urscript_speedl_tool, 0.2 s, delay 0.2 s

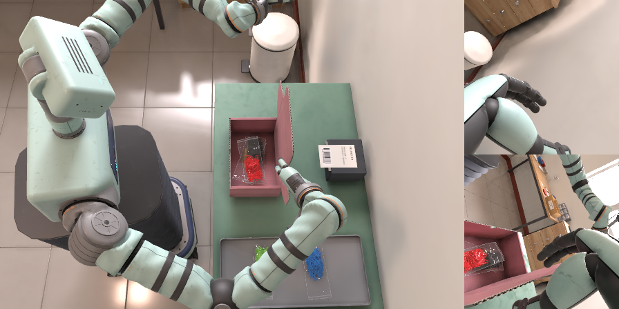R 152 900 301, 12 93 35, -57 -22 79, 56, tips 13 5 104, 17 73 105, 4 73 105. L 179 791 802, 98 -16 15, 2 -64 -77, 55, tips 13 -6 105, 18 -73 105, 4 -74 105. Camera 1152, 1 93 38, 100 -1 0

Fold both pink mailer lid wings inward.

speedl(in_tool([0.000, 0.000, 0.000, 0.00, 0.00, 0.00]), a=5) # right
rq_move(79) # right
set_thumb([0.000, 0.000, 0.000]) # right
set_index([0.000, 0.000, 0.000]) # right
set_middle([0.000, 0.000, 0.000]) # right
speedl(in_tool([-0.117, -0.148, -0.038, 1.58, 0.57, -2.28]), a=5) # left
rq_move(82) # left
set_thumb([0.000, 0.000, 0.000]) # left
set_index([0.000, 0.000, 0.000]) # left
set_middle([0.000, 0.000, 0.000]) # left
